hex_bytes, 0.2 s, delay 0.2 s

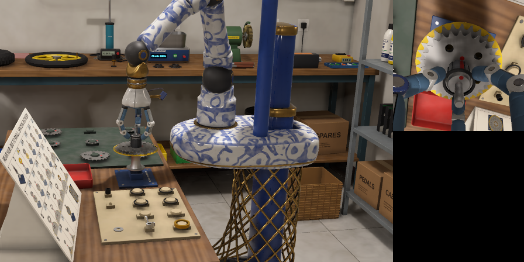R -166 546 1794, 0 100 0, -3 0 -100, 38, tips 0 -27 147, 24 13 146, -24 14 146. Base. Camera 689, 1 28 96, 100 -4 0

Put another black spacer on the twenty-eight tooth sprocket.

7FE802873800800800D59800800800800800800800800800800800800
